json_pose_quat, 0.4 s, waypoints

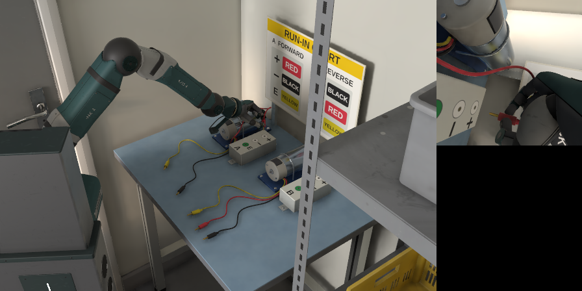R 407 -614 104, -16 -78 -61, 98 -22 2, 1, tips 18 34 107, 18 54 110, 6 46 62. Base. Camera -992 -444 1074, 80 0 -60, -3 -100 -3
{"arm": {"position": [0.407, -0.614, 0.104], "rotation": [0.285, 0.702, 0.557, -0.340], "gripper": 0.001, "thumb": [0.018, 0.034, 0.107], "index": [0.018, 0.054, 0.110], "middle": [0.006, 0.046, 0.062]}, "base": [0.000, 0.000, 0.000]}

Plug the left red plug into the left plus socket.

{"arm": {"position": [0.411, -0.616, 0.083], "rotation": [0.292, 0.705, 0.553, -0.335], "thumb": [0.019, 0.045, 0.101], "index": [0.021, 0.039, 0.100], "middle": [0.006, 0.046, 0.061]}}
